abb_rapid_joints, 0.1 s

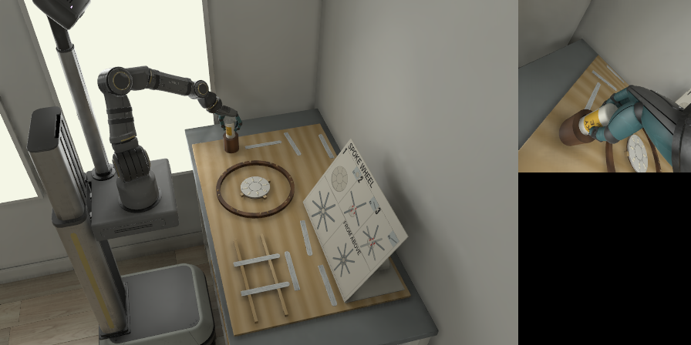R joints 76 -29 109 116 -2 29 54, 426 234 117, 0 0 -100, 98 -18 0, 28, tips 13 18 104, 17 59 106, 4 59 105. Torso joints 521. Base. Camera 199 -1287 1330, 16 71 -69, 97 -23 -2
MoveAbsJ [75.9,-29.0,109.1,116.2,-2.2,28.7,53.7], vmax, fine, tool0;
g_MoveTo 28.2;
Set_thumb [12.8,18.2,104.4];
Set_index [17.1,59.3,105.6];
Set_middle [4.0,58.7,105.4];
Set_torso [520.6];
Set_base [0.0,0.0,0.0];

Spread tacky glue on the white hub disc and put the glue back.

MoveAbsJ [75.8,-29.0,109.0,116.2,-2.3,28.7,53.7], vmax, fine, tool0;
g_MoveTo 13.1;
Set_thumb [12.8,21.2,104.4];
Set_index [17.1,57.3,105.6];
Set_middle [4.0,57.7,105.4];
